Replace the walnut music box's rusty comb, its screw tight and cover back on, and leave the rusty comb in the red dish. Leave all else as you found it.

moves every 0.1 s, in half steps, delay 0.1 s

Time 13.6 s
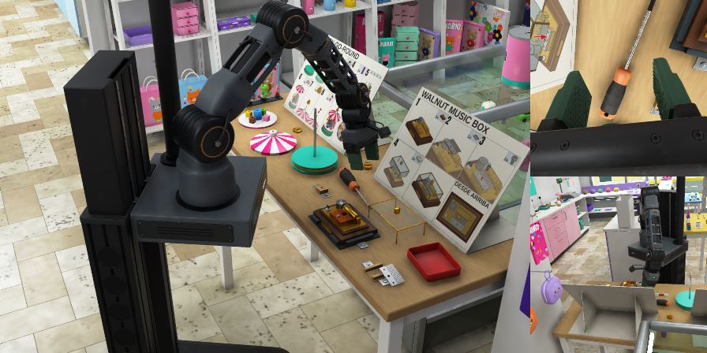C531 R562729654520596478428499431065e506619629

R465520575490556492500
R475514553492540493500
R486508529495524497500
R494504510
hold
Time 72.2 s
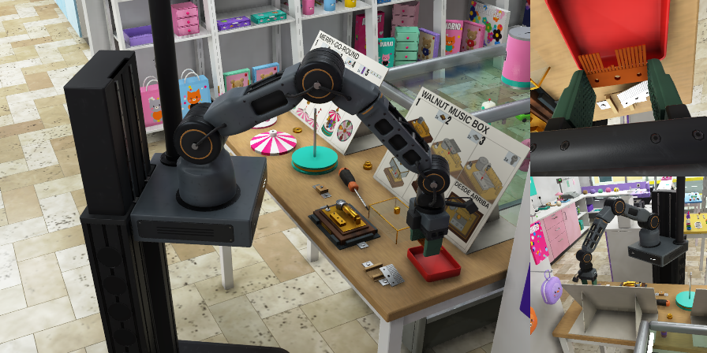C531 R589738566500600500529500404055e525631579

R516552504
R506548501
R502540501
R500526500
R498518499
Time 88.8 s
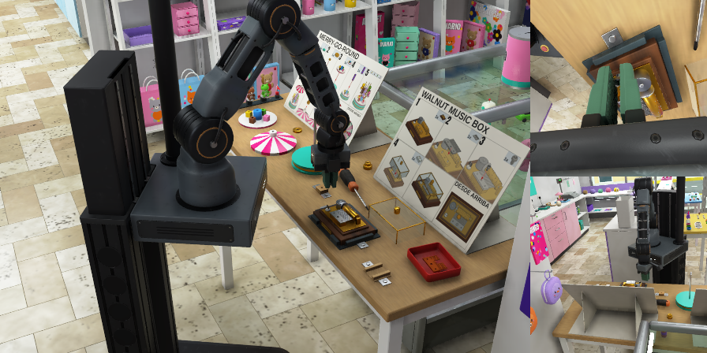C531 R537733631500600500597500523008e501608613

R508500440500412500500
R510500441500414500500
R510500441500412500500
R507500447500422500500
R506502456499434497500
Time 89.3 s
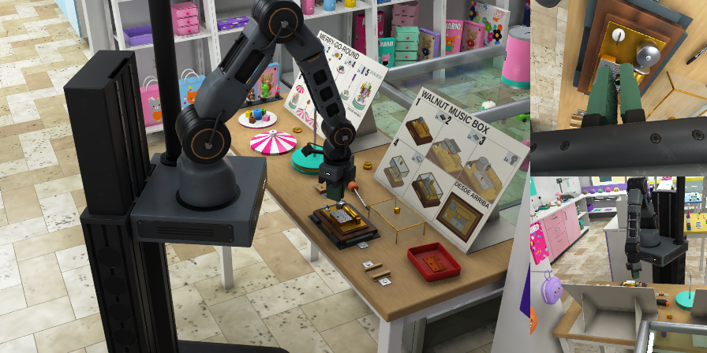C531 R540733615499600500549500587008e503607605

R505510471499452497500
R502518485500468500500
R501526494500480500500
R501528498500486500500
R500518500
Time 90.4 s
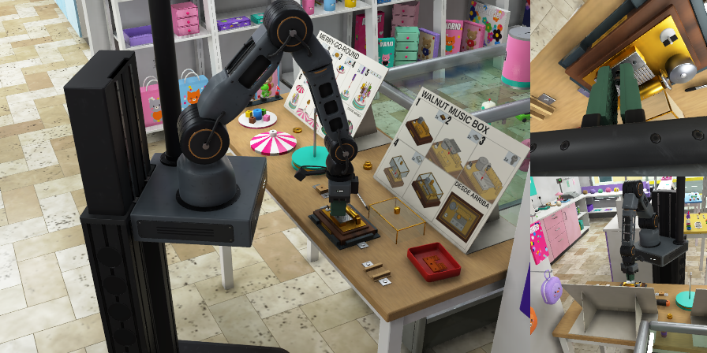C531 R540739607500600500506500600008e508611602

R500506500
R500506500
R500506500
R500506500
R500506500
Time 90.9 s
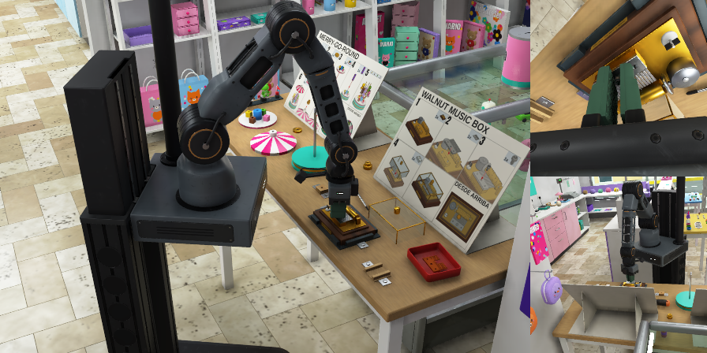C531 R540741607500600500506500600008e510612602

R500500500
hold
hold
hold
hold
hold
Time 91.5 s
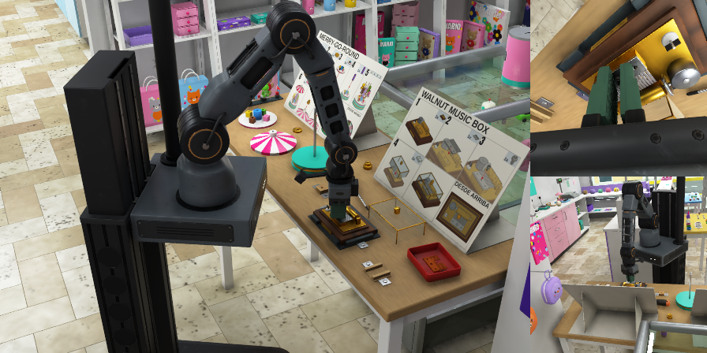C531 R540741607500600500506500600008e510612602

R500500500500548500500
R500500500500598500500
R500502500500614500500
R500502500500616500500
R500502500500616500500
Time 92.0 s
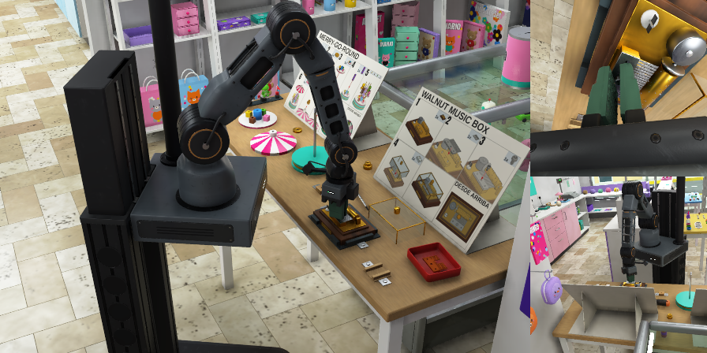C531 R540741607500600500560500580008e510612602

R500502500499616502500
R500502500499616502500
R500502500498616499500
R500502500498616499500
R500502500500616500500
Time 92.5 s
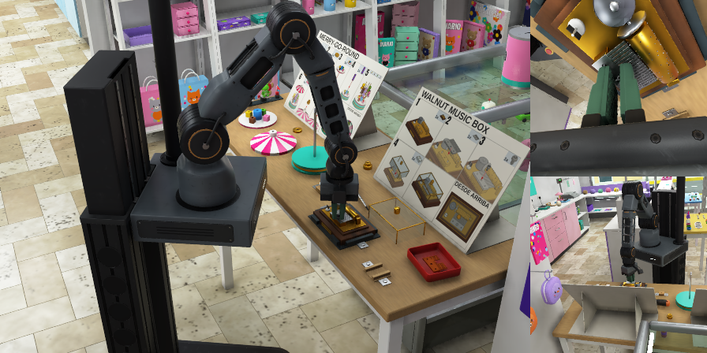C531 R541741607500600500598500482008e510612602

R500502500500616500500
R500500500500618500500
R500500500500616500500
R500502500500616500500
R500500500500618500500
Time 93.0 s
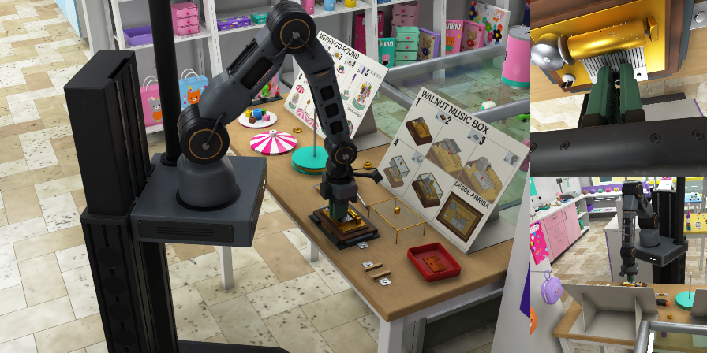C531 R541741607500600500517500401008e510612602

R500500500500618500500
R499500502500614500500
R499500502500614500500
R500500500500616500500
R500500500500618500500
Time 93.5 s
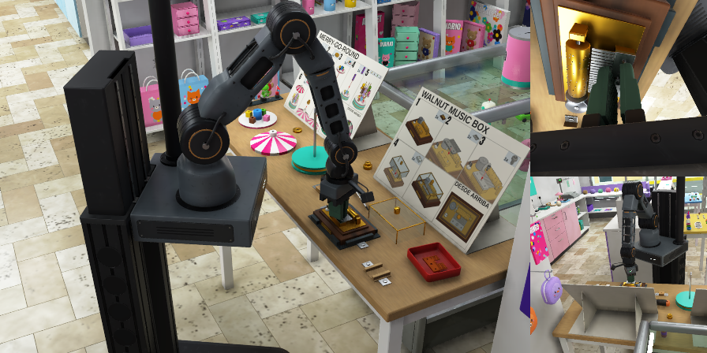C531 R540741607500600500419500441008e510612602

R500500500500618500500
R500500500500614500500
R500500500500614500500
R500500500500614500500
R500500500500616500500
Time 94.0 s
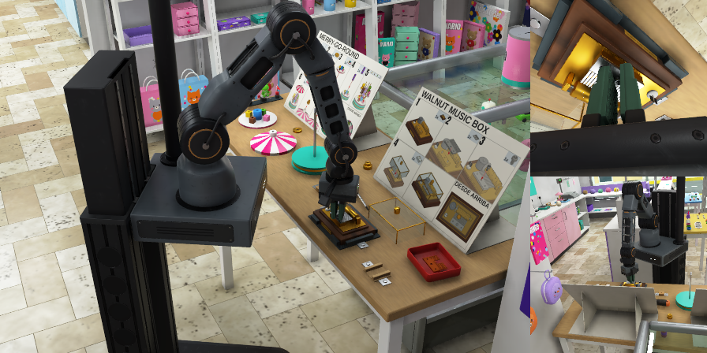C531 R540741607500600500412500547008e510612602

R500500500498608499500
R500500500499568502500
hold
R500500500500504500500
hold
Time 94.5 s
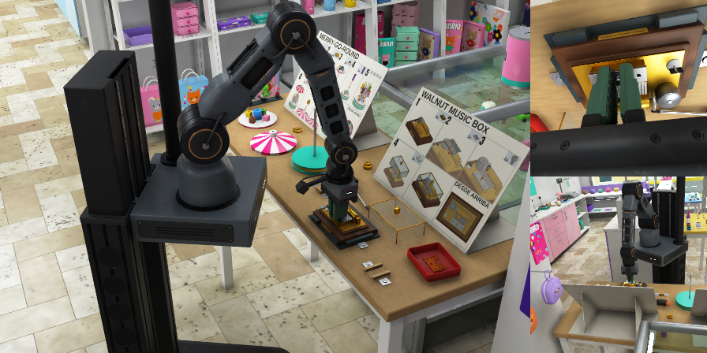C531 R540741607500600500457500590008e510612602

hold
R500500500500500500510
R500500500500500500508
hold
hold
R500500500500492500500
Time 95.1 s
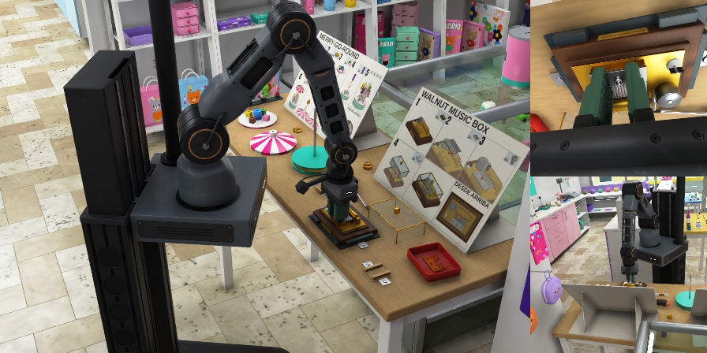C531 R540741608500600500457500590016e510612602

R500500500500450500500
R500498500500406500500
R500498500500388500500
R500498500500384500500
R500500500502384501500
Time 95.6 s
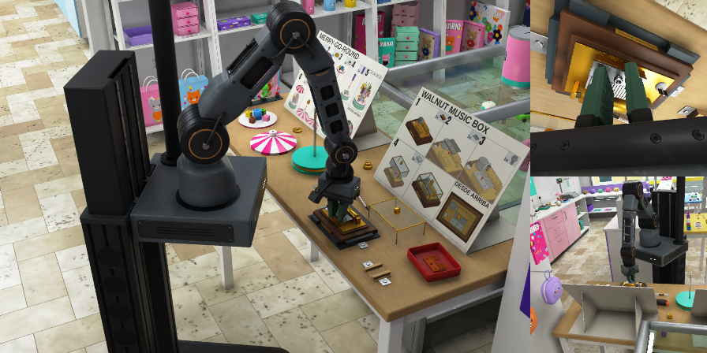C531 R540741608500600500409500541016e510612602

R499500497502384501500
R499500497500386500500
R500500500500386500500
R499500502502384501500
R500500500502382501500
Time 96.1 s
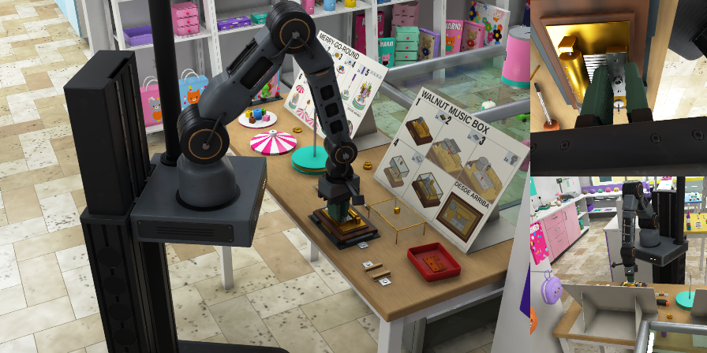C531 R540741607500600500423500437016e510612602

R501500498500384500500
R500500500500384500500
R500500500500384500500
R500500500500382500500
R500500500502384501500
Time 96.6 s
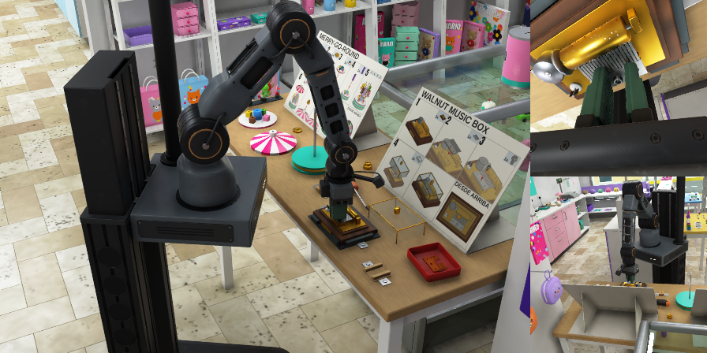C531 R540741607500600500533500406016e510612602

R500500500502384501500
R500500500500384500500
R500500500500384500500
R500500500500384500500
R500500500500384500500
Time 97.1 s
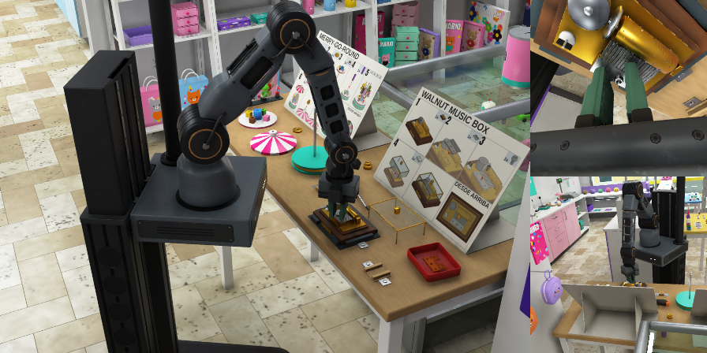C531 R540741607500600500597500477016e510612602

R500500500502382501500
R500500500502384501500
R500500500501384498500
R500500500501386498500
R500498500500386500500
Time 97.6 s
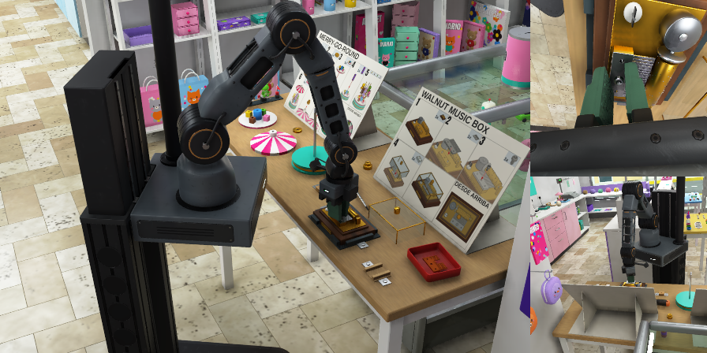C531 R540741607500600500563500577016e510612602

R500500500500394500484
R500500500500432500500
hold
R500500500500496500500
hold
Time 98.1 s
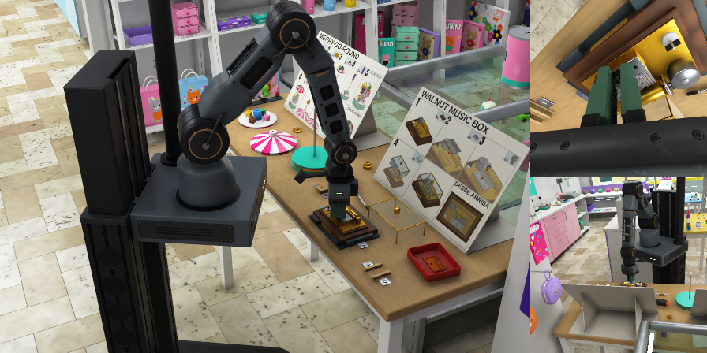C531 R540741607500600500506500600008e510612602

hold
R500500500500510500500
R500500500500550500500
R500502500500594500500
R500502500500614500500
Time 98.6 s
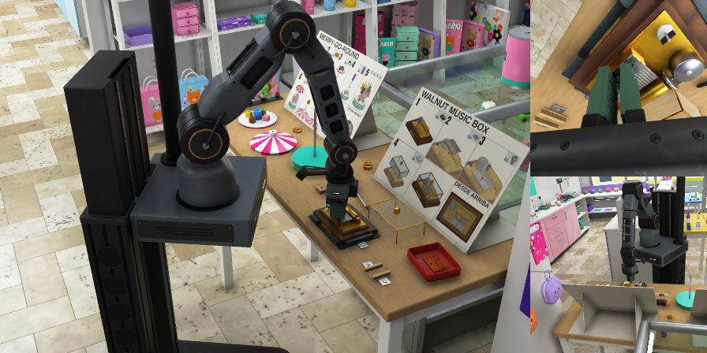C531 R540741607500600500531500595008e510612602

R500502500500616500500
R500502500500616500500
R501502498500616500500
R501502498500616500500
R500502500500616500500
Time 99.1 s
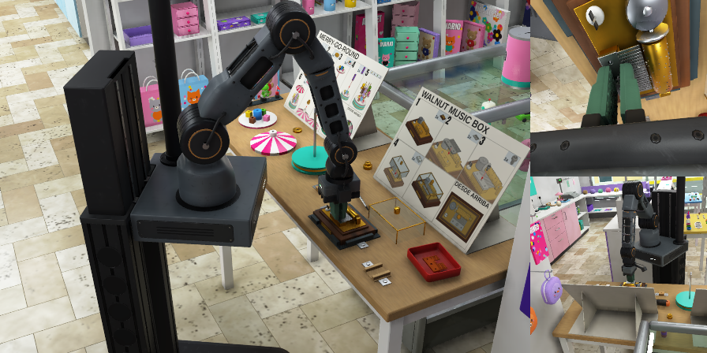C531 R540741608500600500599500515008e510612602

R500502500499616502500
R498502499499614502500
R498502499500618500500
R498502499500616500500
R498502499499616502500
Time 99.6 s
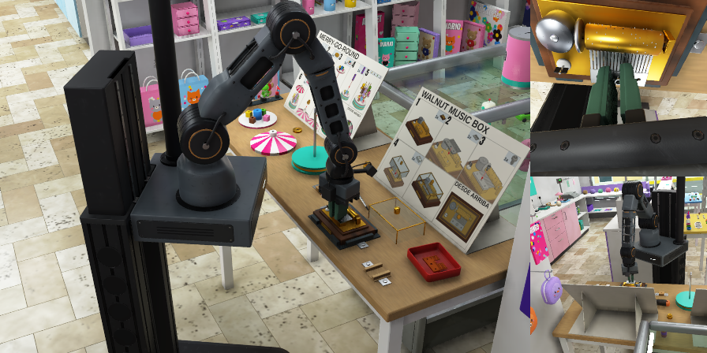C531 R541741607500600500556500417008e510612602

R498502499499614502500
R498502499500616500500
R498502499500616500500
R498502499499616502500
R498502499499616502500
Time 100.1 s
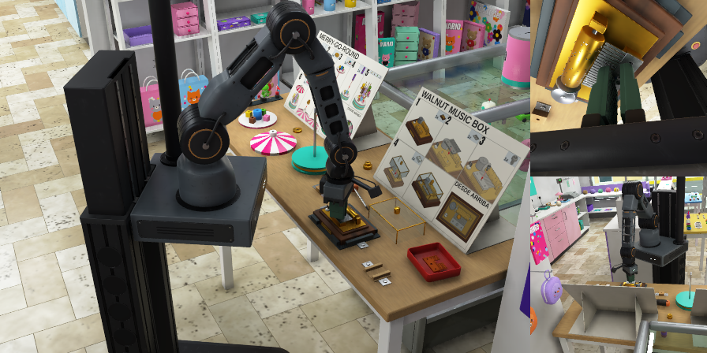C531 R541741607500600500451500413008e510612602

R500502500500616500500
R500502500500618500500
R500502500500616500500
R500502500499616502500
R500502500499614502500
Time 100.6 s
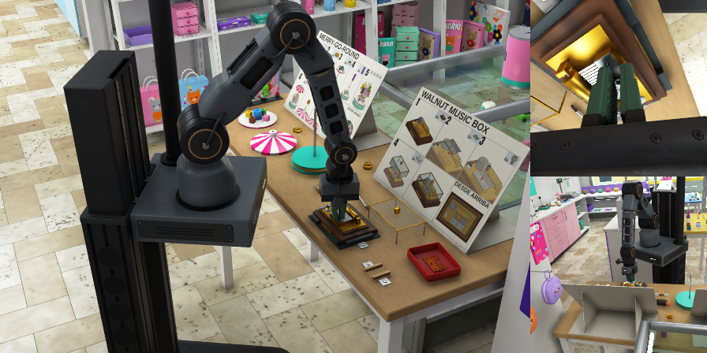C531 R540741607500600500400500505008e510612602

R500502500498616499500
R500502500498618499500
R500502500500608500500
R500502500500566500500
hold
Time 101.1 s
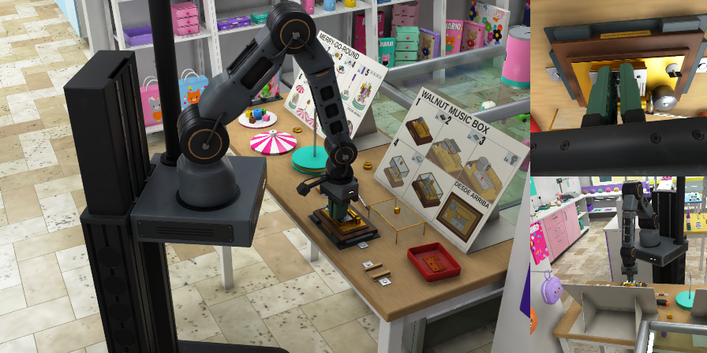C531 R540741607500600500453500588008e510612602

hold
hold
R500502500500500500510
R500502500500500500508
hold
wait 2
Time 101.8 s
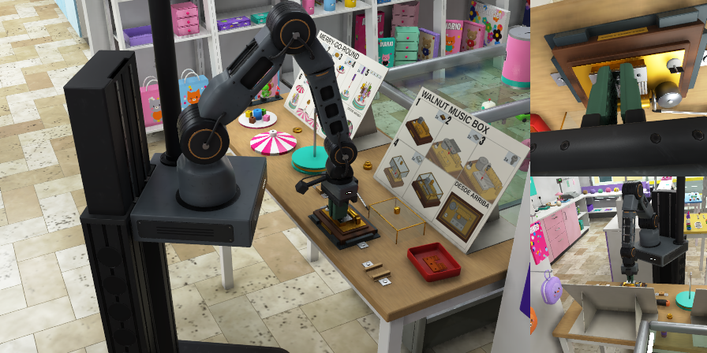C531 R540741607500600500457500591012e510612602

hold
R500498500500472500500
R500496500500426500500
R500496500500394500500
R500498500500384500500
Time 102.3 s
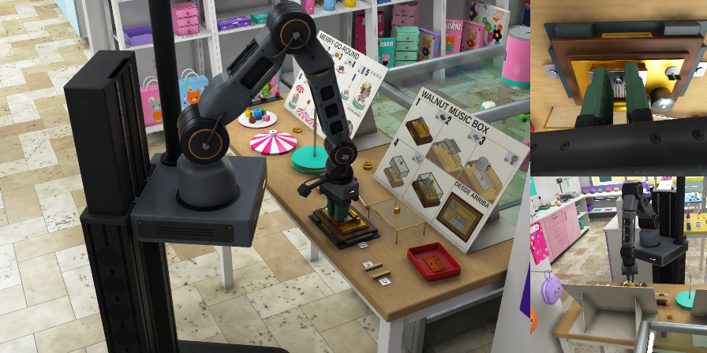C531 R540741607500600500435500576016e510612602

R500500500500384500500
R500500500502382501500
R500500500502382501500
R500500500500382500500
R500500500500384500500
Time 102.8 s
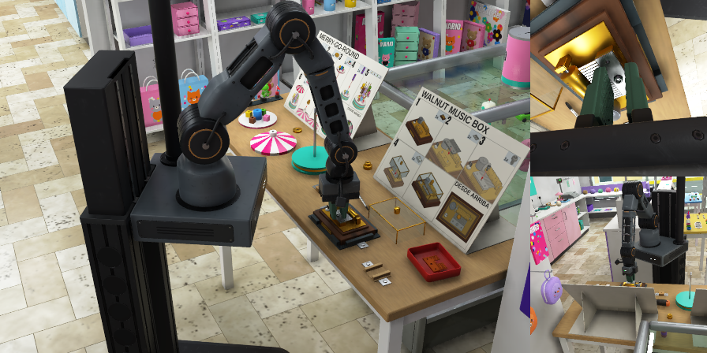C531 R540741607500600500403500476016e510612602

R500500500500386500500
R501500498500384500500
R500500500502382501500
R500500500502384501500
R500500500500384500500
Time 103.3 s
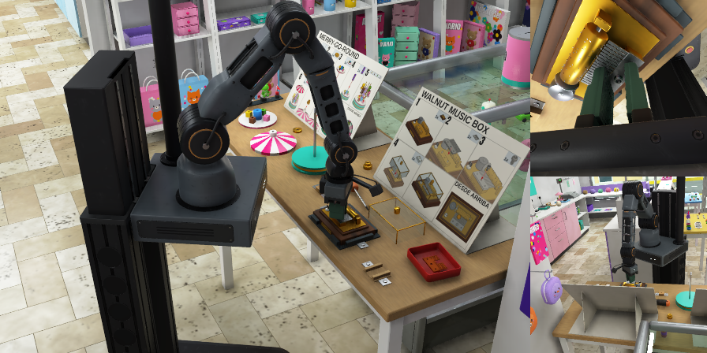C531 R540741607500600500479500402016e510612602

R500500500500384500500
R500500500500384500500
R500500500500384500500
R500500500500386500500
R500500500500386500500
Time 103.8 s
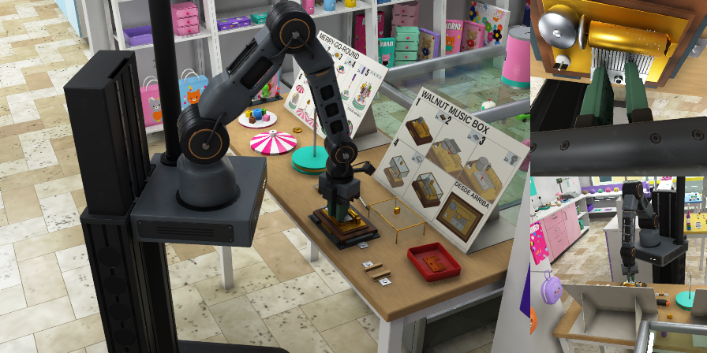C531 R540741607500600500585500447016e510612602

R500500500502384501500
R498500499502384501500
R498500499500384500500
R500500500501384498500
R500500500500382500500
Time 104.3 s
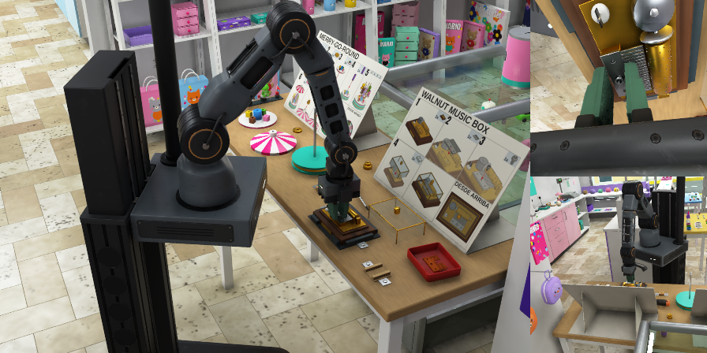C531 R540741607500600500591500542016e510612602

R501500498500382500500
R500500500502386501500
R500500500500410500484
R500500500500456500500
hold
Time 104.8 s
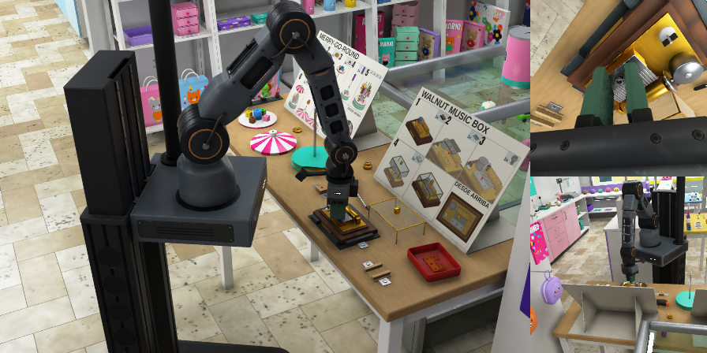C531 R540741607500600500511500599016e510612602

hold
hold
hold
R500500500500528500500
R500502500500574500500
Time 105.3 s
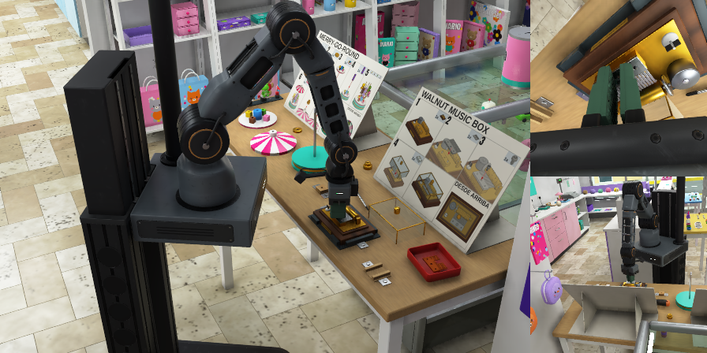C531 R540741607500600500508500600007e510612602

R500502500500606500500
R500502500500614500500
R501502498498618499500
R501502498498616499500
R500502500500616500500
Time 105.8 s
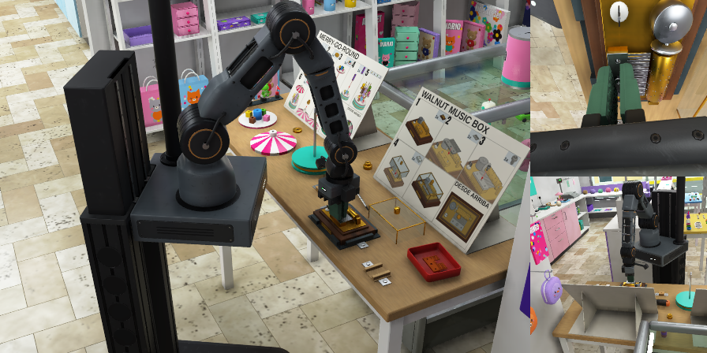C531 R540741607500600500589500546007e510612602

R500502500500616500500
R500502500499616502500
R498502499499618502500
R498502499500616500500
R498502499500616500500
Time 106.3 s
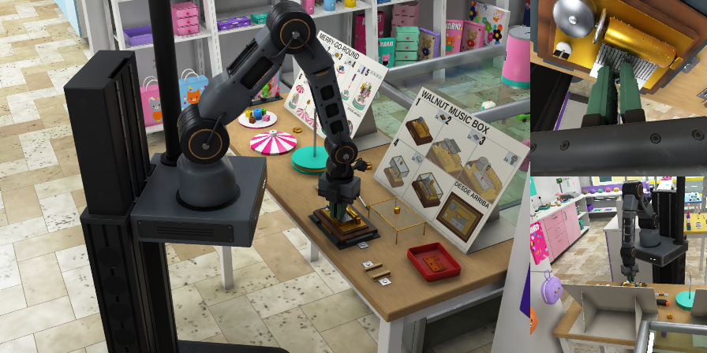C531 R541741607500600500581500441007e510612602

R498502499500618500500
R498502499500618500500
R498502499499616502500
R497502501499616502500
R497502501500618500500
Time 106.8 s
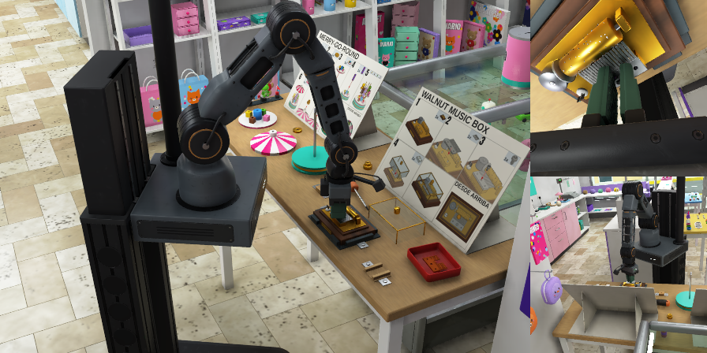C531 R541741607500600500483500401007e510612602

R497502501500618500500
R497502501500616500500
R499502502500616500500
R499502502500616500500
R500502500500616500500
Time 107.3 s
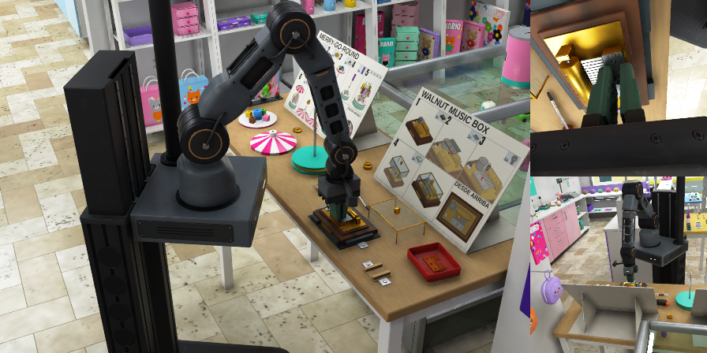C531 R541741607500600500404500472007e510612602

R500502500500616500500
R500502500500618500500
R500502500500618500500
R500502500500616500500
R500502500500588500500
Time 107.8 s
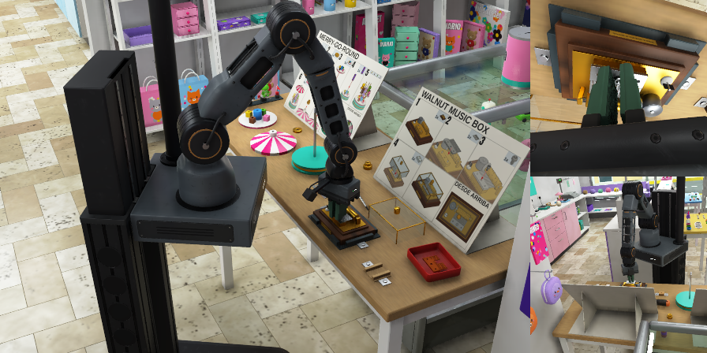C531 R540741607500600500432500574007e510612602

R500502500500542500500
hold
hold
R500502500500498500510
R500502500500498500508
hold
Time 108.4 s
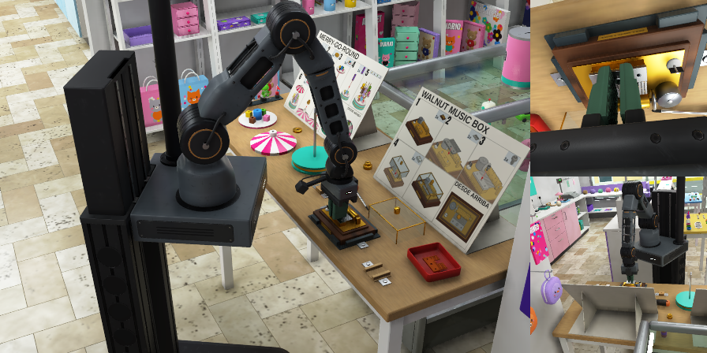C531 R540741607500600500457500590007e510612602

hold
R502500501500492500500
R500498500500450500500
R500496500500406500500
R500496500500388500500
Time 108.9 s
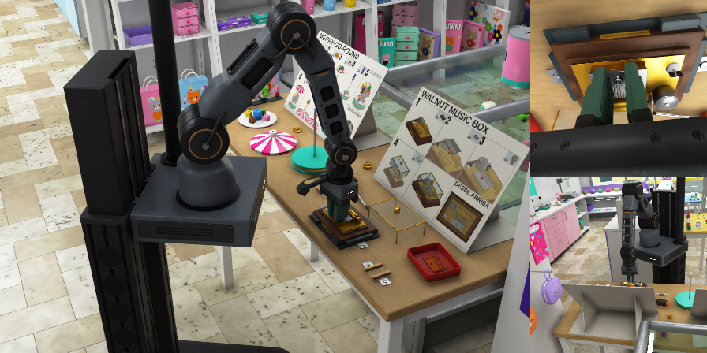C531 R540741607500600500443500582015e510612602

R500500500500384500500
R500500500500384500500
R500500500502384501500
R500500500502384501500
R501500498500384500500
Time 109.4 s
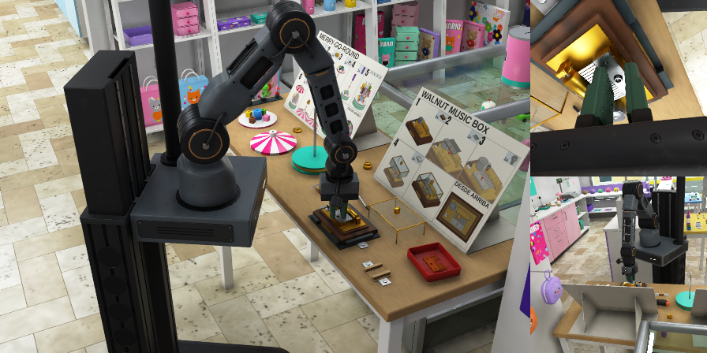C531 R540741608500600500401500487015e510612602

R500500500500384500500
R500500500500382500500
R500500500500384500500
R500500500502384501500
R500500500502384501500
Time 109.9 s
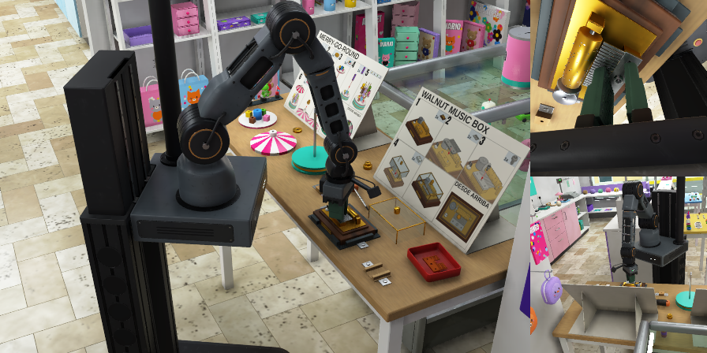C531 R540741607500600500468500405015e510612602

R500500500500384500500
R500500500500384500500
R500500500500384500500
R501500498500386500500
R500500500500384500500
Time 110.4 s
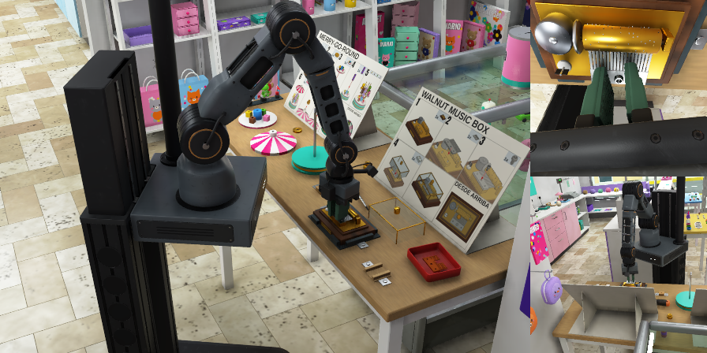C531 R541741607500600500578500438015e510612602

R500500500500384500500
R498500499502384501500
R498500499502384501500
R500500500500384500500
R500500500500384500500
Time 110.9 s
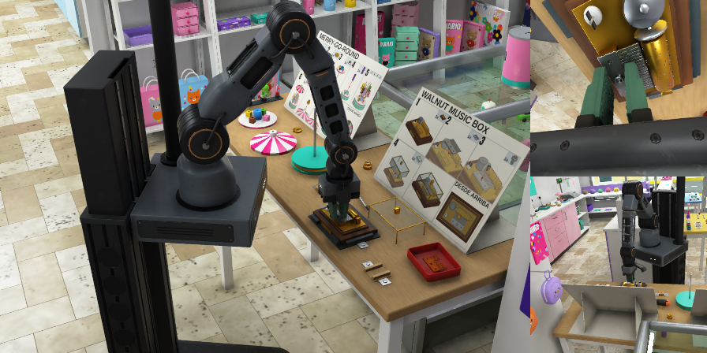C531 R540741607500600500595500532015e510612602

R500500500500384500500
R500500500501384498500
R500500500502392501484
R500500500500434500500
R500500500500478500500
